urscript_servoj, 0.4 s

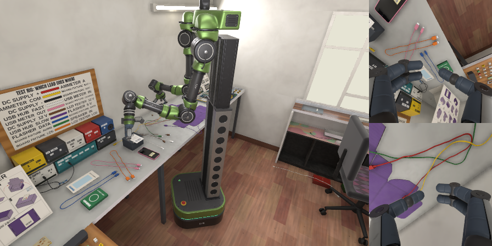R joints 35 -9 101 -30 -112 -46, 301 -445 940, 11 -13 -98, 99 13 9, 21, tips 0 -20 130, 12 18 131, -12 18 131. L joints -1 7 109 -43 -108 -95, 513 287 1090, 15 2 -99, -13 99 0, 28, tips 0 23 129, 12 -22 130, -12 -22 130. Torso joints 826. Base. Camera 353 1277 1757, -15 -85 -50, -99 16 2
servoj([0.6110, -0.1560, 1.7657, -0.5266, -1.9532, -0.7986]) # right
rq_move(212) # right
set_thumb([0.000, -0.020, 0.130]) # right
set_index([0.012, 0.018, 0.131]) # right
set_middle([-0.012, 0.018, 0.131]) # right
servoj([-0.0225, 0.1161, 1.8962, -0.7584, -1.8802, -1.6548]) # left
rq_move(199) # left
set_thumb([0.000, 0.023, 0.129]) # left
set_index([0.012, -0.022, 0.130]) # left
set_middle([-0.012, -0.022, 0.130]) # left
set_torso([0.826])
set_base([0.000, 0.000, 0.0000])

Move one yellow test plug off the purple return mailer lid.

servoj([0.9367, 0.1153, 1.2893, -0.3295, -1.9550, -0.4821]) # right
servoj([-0.0230, 0.1154, 1.8973, -0.7593, -1.8807, -1.6549]) # left
set_thumb([0.000, 0.023, 0.130]) # left
set_base([0.000, 0.000, 0.0001])
